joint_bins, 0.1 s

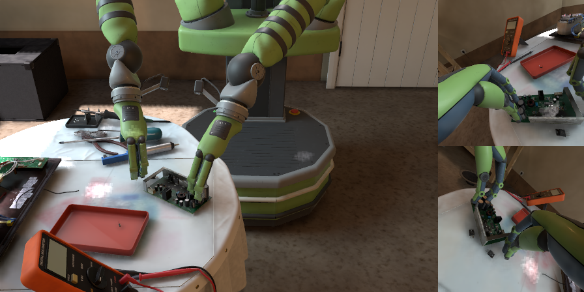R joints 13 53 7 88 -103 8 68, 777 -271 30, 6 -4 -100, 97 23 5, 0, tips 14 38 145, 24 45 144, 6 46 145. L joints -12 80 16 51 -63 21 49, 843 -126 41, 3 -24 -97, -98 20 -8, 24, tips 15 -19 147, 24 -55 146, 6 -61 143. Torso joints 276. Camera 1600 -34 604, -85 -6 -52, -6 100 -2

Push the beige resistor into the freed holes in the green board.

137 130 141 133 105 139 140 0 128 128 128 128 128 128 128 128 128 128 128 128 128 128 128 128 18 128 128 128 128 128 128 128 128 128 128
